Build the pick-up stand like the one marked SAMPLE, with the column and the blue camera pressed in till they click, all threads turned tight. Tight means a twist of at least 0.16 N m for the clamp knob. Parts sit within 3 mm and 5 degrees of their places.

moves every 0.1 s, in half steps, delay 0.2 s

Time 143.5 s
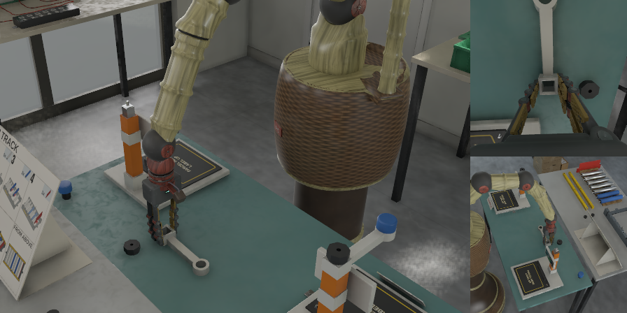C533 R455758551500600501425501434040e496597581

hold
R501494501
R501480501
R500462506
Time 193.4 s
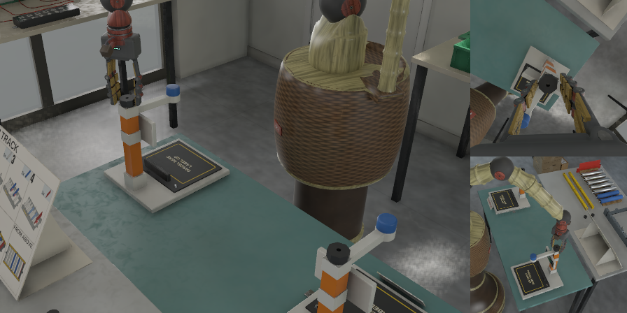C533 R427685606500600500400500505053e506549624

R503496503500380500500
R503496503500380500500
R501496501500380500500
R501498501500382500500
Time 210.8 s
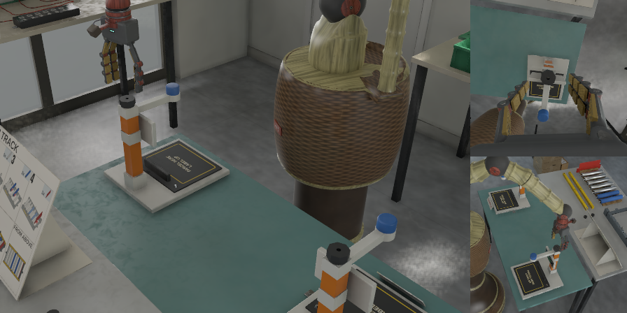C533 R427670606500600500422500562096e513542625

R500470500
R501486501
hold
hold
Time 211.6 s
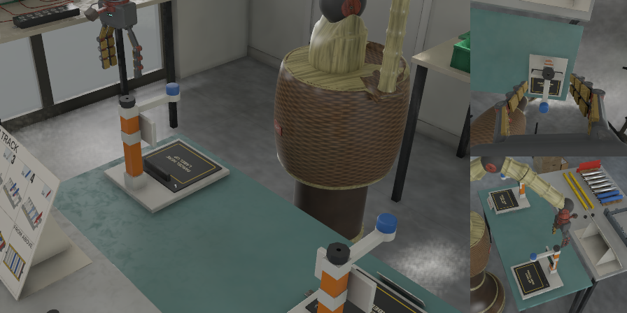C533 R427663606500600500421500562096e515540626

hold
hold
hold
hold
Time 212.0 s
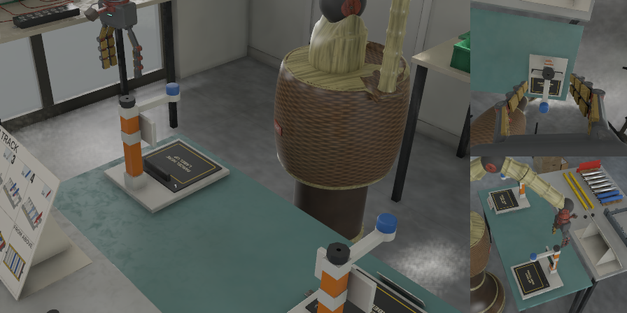C533 R427663606500600500421500562096e515540626

done
